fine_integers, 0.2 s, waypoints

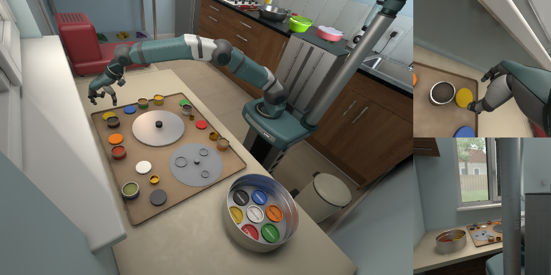R 753 -331 86, 0 0 -100, 89 -45 0, 42, tips 15 8 125, 15 86 125, 6 44 74. Base. Camera 815 434 626, -46 -53 -71, -83 54 14
75310,-33070,8603,-26730,-16494,3,4154,1545,813,12466,1549,8570,12538,609,4366,7411,0,0,0

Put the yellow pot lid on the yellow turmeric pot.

75267,-33031,8217,-26728,-16518,17,4216,1535,760,12456,1553,8590,12538,610,4347,7476,-8,0,5
